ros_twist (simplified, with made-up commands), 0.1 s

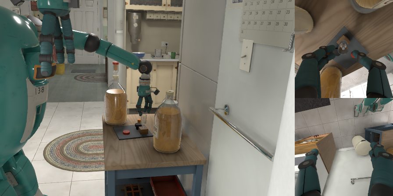R 297 -367 1154, 0 -1 -100, 0 100 -1, 126, tips 0 -75 146, 12 74 147, -12 74 147. L 515 430 775, 0 0 -100, -55 -83 0, 43, tips 0 30 145, 12 -29 147, -12 -29 147. Base. Camera 440 -906 1238, 7 96 -28, 100 -6 3

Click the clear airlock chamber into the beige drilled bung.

right_twist: {linear: {x: 0.000, y: 0.000, z: 0.000}, angular: {x: 0.00, y: 0.00, z: 0.00}}
right_gripper: {position: 0.126}
right_thumb: {thumb_x: 0.000, thumb_y: 0.000, thumb_z: 0.000}
right_index: {index_x: 0.000, index_y: 0.000, index_z: 0.000}
right_middle: {middle_x: 0.000, middle_y: 0.000, middle_z: 0.000}
left_twist: {linear: {x: -0.001, y: -0.002, z: -0.073}, angular: {x: 0.00, y: 0.00, z: 0.00}}
left_gripper: {position: 0.043}
left_thumb: {thumb_x: 0.000, thumb_y: 0.000, thumb_z: 0.000}
left_index: {index_x: 0.000, index_y: 0.000, index_z: 0.000}
left_middle: {middle_x: 0.000, middle_y: 0.000, middle_z: 0.000}
cmd_vel: {linear: {x: 0.000, y: 0.000}, angular: {z: 0.00}}
